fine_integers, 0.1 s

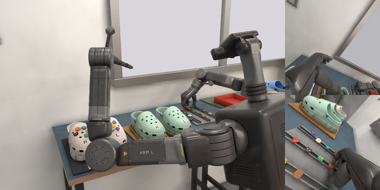R 650 -300 18, 0 2 -100, 22 98 2, 7, tips 17 30 106, 18 60 108, 6 44 73, -10 40 65, -21 39 58. L 565 231 359, 21 -90 -38, -98 -21 -3, 96, tips 15 12 123, 21 -106 124, 4 -106 125, -13 -107 122, -28 -104 102. Base. Camera -279 761 509, 76 -58 -27, -61 -79 -3
64982,-29953,1784,-3472,-31170,-270,653,1747,3022,10643,1805,5997,10802,612,4355,7296,-1000,4023,6478,-2124,3949,5817,56494,23091,35874,16721,-13756,11472,9600,1505,1198,12309,2111,-10565,12424,397,-10619,12530,-1256,-10690,12154,-2814,-10437,10222,0,0,0

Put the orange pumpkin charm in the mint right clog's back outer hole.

64924,-29877,3429,-3543,-31195,-259,0,1843,3401,10545,1877,5633,10607,612,4353,6997,-1001,4022,6181,-2114,3946,5578,56500,23058,35885,16714,-13748,11476,9600,1502,1195,12310,2112,-10562,12425,397,-10616,12531,-1257,-10692,12154,-2815,-10435,10223,11,21,1
